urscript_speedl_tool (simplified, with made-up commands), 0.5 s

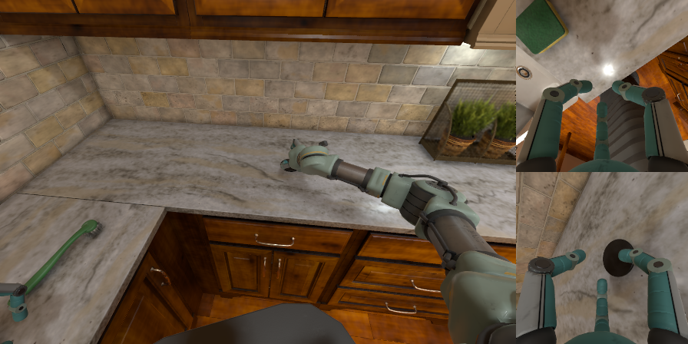R 141 519 676, -9 57 82, 7 82 -57, 56, tips 0 -36 146, 31 18 147, -31 18 147. L -439 450 93, 0 100 0, 27 0 96, 35, tips 0 26 147, 22 -12 147, -22 -13 147. Base. Head -14 41. Camera 588, 0 66 75, 100 0 0

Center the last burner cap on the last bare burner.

right: speedl(in_tool([-0.002, -0.019, 0.049, 0.00, 0.00, 0.00]), a=5)
right: rq_move(154)
right: set_thumb([0.000, 0.000, 0.000])
right: set_index([0.000, 0.000, 0.000])
right: set_middle([0.000, 0.000, 0.000])
left: speedl(in_tool([0.000, 0.000, 0.000, 0.00, 0.00, 0.00]), a=5)
left: rq_move(191)
left: set_thumb([0.000, 0.000, 0.000])
left: set_index([0.000, 0.000, 0.000])
left: set_middle([0.000, 0.000, 0.000])
set_base([0.000, 0.000, 0.000])
set_head([0.00, 0.00])
